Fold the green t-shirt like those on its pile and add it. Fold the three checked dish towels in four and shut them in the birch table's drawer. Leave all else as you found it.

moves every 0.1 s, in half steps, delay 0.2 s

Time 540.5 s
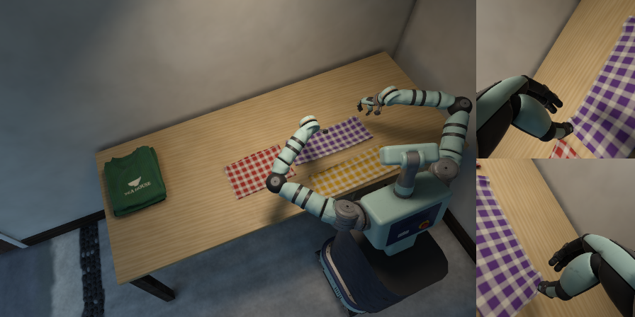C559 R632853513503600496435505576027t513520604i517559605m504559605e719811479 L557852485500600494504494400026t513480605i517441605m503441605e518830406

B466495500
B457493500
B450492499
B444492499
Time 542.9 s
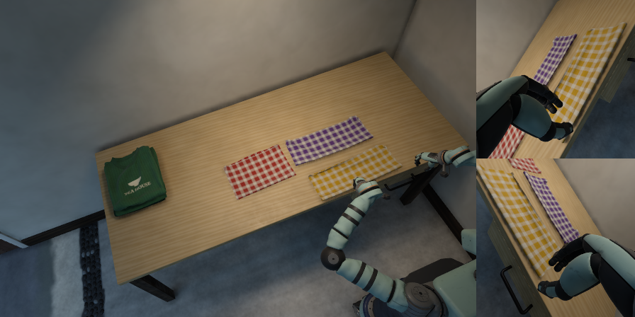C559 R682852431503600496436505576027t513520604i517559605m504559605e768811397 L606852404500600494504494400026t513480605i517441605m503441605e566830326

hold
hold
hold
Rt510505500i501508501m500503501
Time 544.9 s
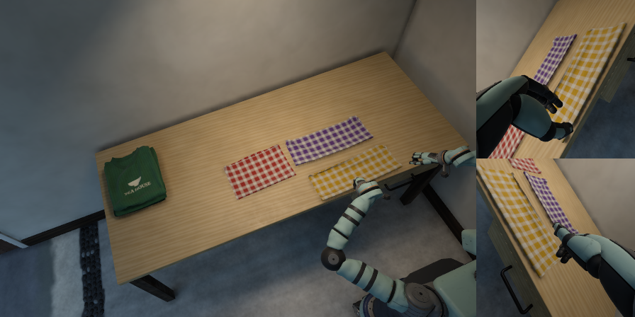C559 R681852432503600496436505576000t554581567i520568589m504571594e768811398 L606852404500600494504494400026t513480605i517441605m503441605e566830326

R500528500499500499500e496546516 L500528500499500499500e494514506
R499544501e496566521 L499544501e490526507
R497552503e497570523 L500552503e489534509
R500550500e500568520 L500550500e487538510
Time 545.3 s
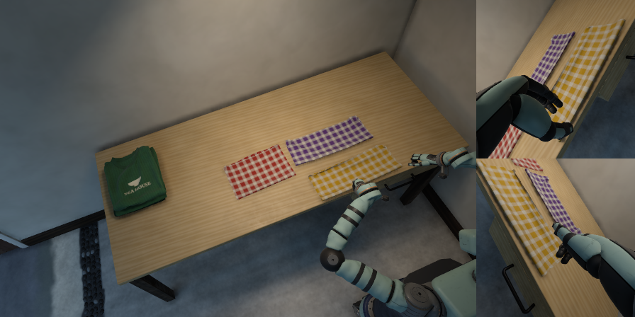C559 R681859432504600495436506576000t554581567i520568588m504571593e768819400 L606858404500600493504493400026t513480605i517441605m503441605e564833326

R503538497500500500500e500562520 L500538497500500500500e489538511
R501532496e499560518 L501532496e490538513
R501528496e497556517 L501528496e490534510
R503522494e499550516 L503522494e492528509
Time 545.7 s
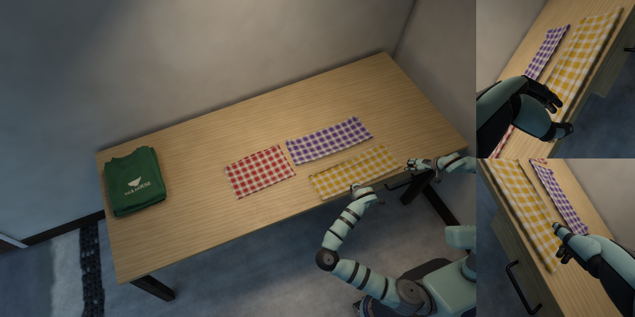C559 R681870432504600495436506576000t554581567i520567588m504571593e768833404 L606869405500600493504493400026t513480605i517441605m503441605e561842327

R503508494501500501500e497540514 L501508493501500501500e492520509
R501494493e497520509 L503494494
Re496506504
L501490496
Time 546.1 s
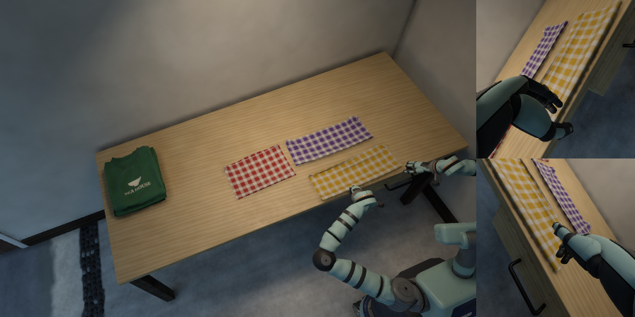C559 R681873432503600496436505576000t554581567i520567588m504571593e768841406 L606873404500600494504494400026t513480605i517441605m503441605e559846329

hold
hold
B496500500
B485500499
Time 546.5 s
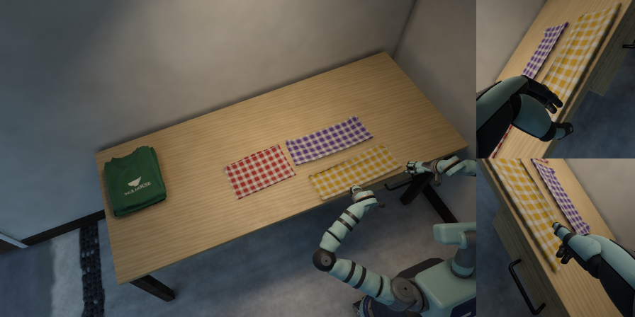C559 R682872431503600496436505576000t554581567i520567588m504571593e768840406 L606871404500600494504494400026t513480605i517441605m503441605e560845328

B470499498
B459499498
B457499498
B464500498
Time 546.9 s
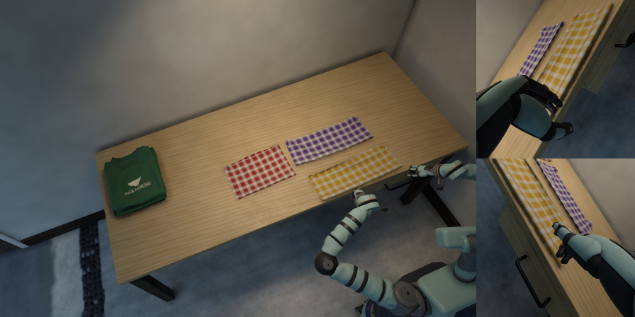C559 R687872421503600495436506577000t554581567i520567588m504571593e774840395 L611872394500600494503494400026t513480605i517441605m503441605e564844318

B480500499
L493510513499500499500
hold
hold
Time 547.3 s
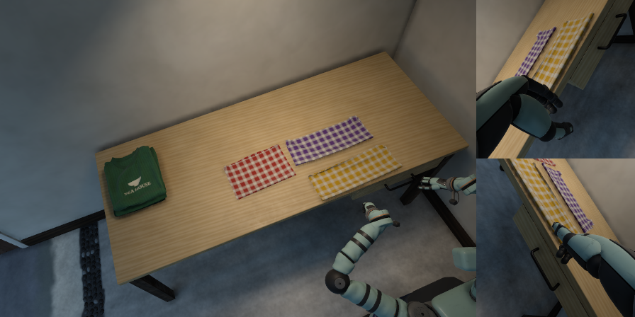C559 R691872411503600496436505577000t554581567i520567588m504571593e777841386 L615871384500600494503494400026t513480605i517441605m503441605e568845310

hold
hold
L503496494
hold
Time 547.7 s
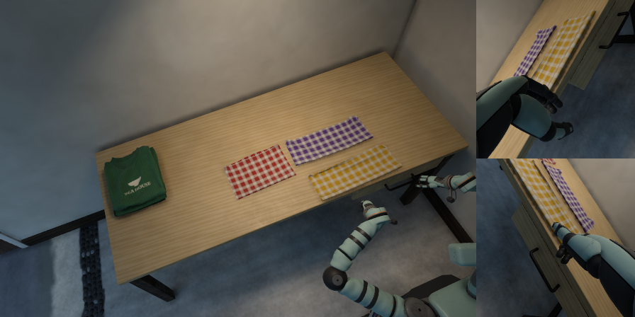C559 R691872412503600496436505577000t554581567i520567588m504571593e778840386 L615871385500600494503494400026t513480605i517441605m503441605e568845310

hold
hold
R501500499501500501500
R501518510511506506500
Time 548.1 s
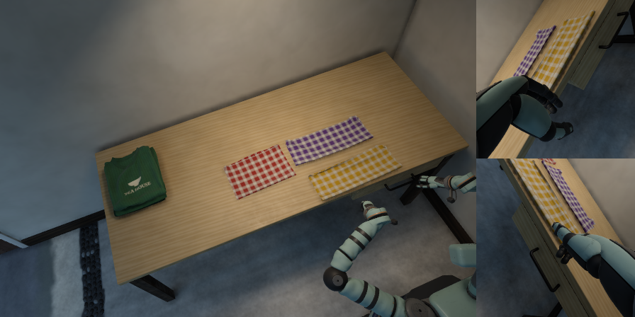C559 R691873412503600496436505577000t554581567i520567588m504571593e778840386 L615872385500600494503494400026t513480605i517441605m503441605e568845310

R500540525520512511500
R500550531523512514500
R499550530524512515500
R499548527526514514500
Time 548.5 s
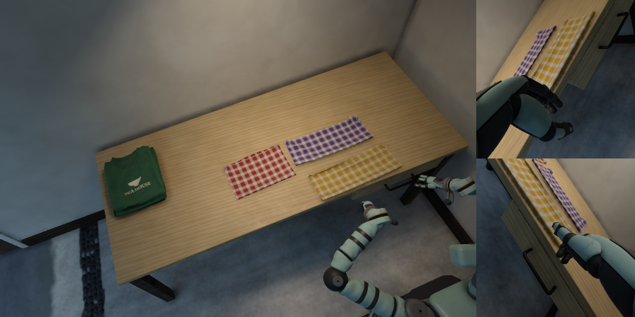C559 R690880417496600507442492581000t554581567i520567588m504571593e780845386 L615872385500600494503494400026t513480605i517441605m503441605e568845310

R499546527526514514500
R499544527526514514500
R497544525526512514500
R497542525526512514500
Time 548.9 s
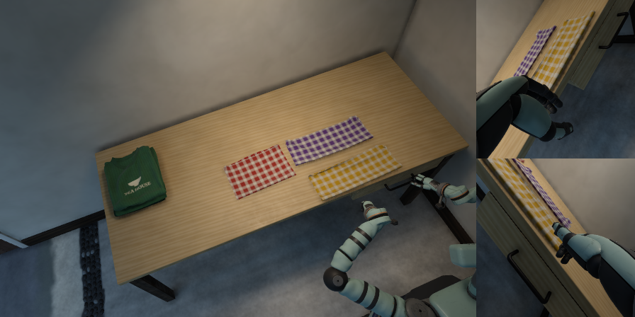C559 R690892425487595529454468583000t554581567i520567588m504571593e781854386 L615872385500600494503494400026t513480605i517441605m503441605e568845310

R497542523526514514500
R496540521526514514500
R494540520524512513500
R494538520523508511500
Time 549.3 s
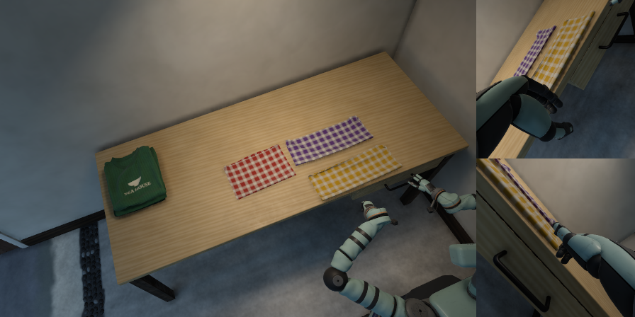C559 R689901431481587545465451580000t554581567i520567588m504571593e780866387 L615872385500600494503494400026t513480605i517441605m503441605e568845310

R494536520520506508500e483544500
R493536518517502506500e482536502
R492536517514500506500e484536499
R492532517514500506500e484536499
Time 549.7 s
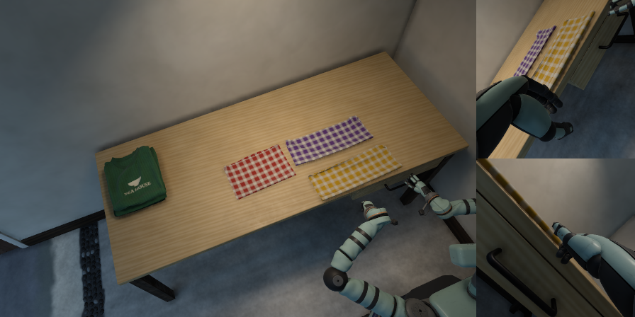C559 R687909436478578558472438573000t554581567i520567588m504571593e777876387 L615872385500600494503494400026t513480605i517441605m503441605e568845310

R493530516514500506500e484534499
R494532514514500506500e483534497
R496530516514500506500
R494528514514500506500
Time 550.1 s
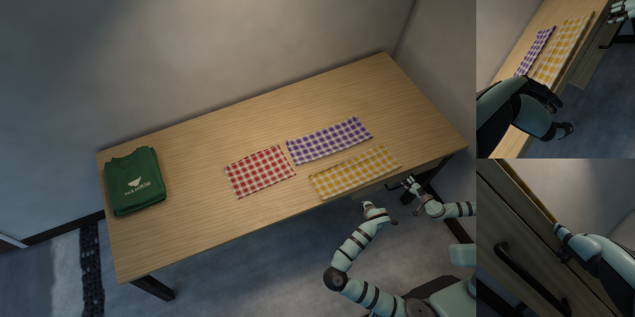C559 R685917440475571566475430566000t554581567i520567588m504571593e774883386 L615872385500600494503494400026t513480605i517441605m503441605e568845310

R494526511513500504500
R496514507509500503500
hold
R501496499
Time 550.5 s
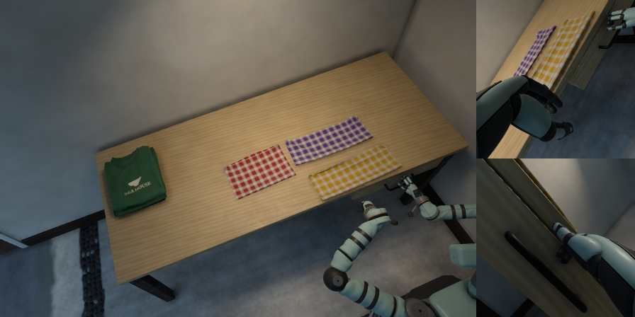C559 R684923443473564572477423560000t554581567i520567588m504571593e772889385 L615872385500600494503494400026t513480605i517441605m503441605e568845310

hold
hold
hold
R501508499
R501520499
